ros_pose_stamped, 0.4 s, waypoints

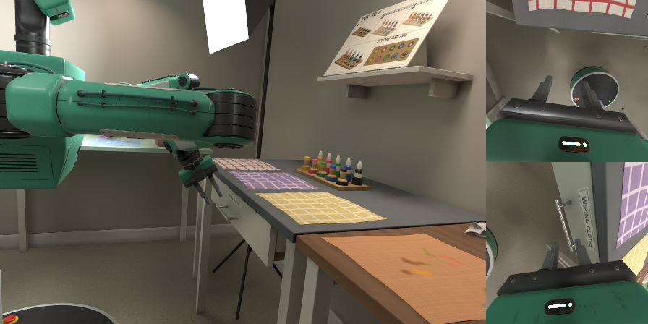R 533 -13 762, 55 -6 -83, 83 -9 55, 33. L 501 376 921, 0 0 -100, -10 -99 0, 59. Base. Camera 281 -927 1040, 35 92 -17, 94 -34 8
right_pose: {position: {x: 0.5328, y: -0.0133, z: 0.7621}, orientation: {x: 0.714, y: 0.639, z: 0.193, w: 0.213}}
right_gripper: {position: 0.0329}
left_pose: {position: {x: 0.5009, y: 0.3755, z: 0.9210}, orientation: {x: 0.999, y: -0.052, z: -0.001, w: 0.002}}
left_gripper: {position: 0.0592}
base: {forward: 0.0000, left: 0.0000, turn_left: 0.000}

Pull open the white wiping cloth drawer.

right_pose: {position: {x: 0.5452, y: -0.0025, z: 0.7310}, orientation: {x: 0.670, y: 0.669, z: 0.224, w: 0.229}}
right_gripper: {position: 0.0299}
left_pose: {position: {x: 0.5002, y: 0.3755, z: 0.9195}, orientation: {x: 0.999, y: -0.052, z: -0.001, w: 0.002}}
base: {forward: 0.0000, left: 0.0001, turn_left: 0.000}
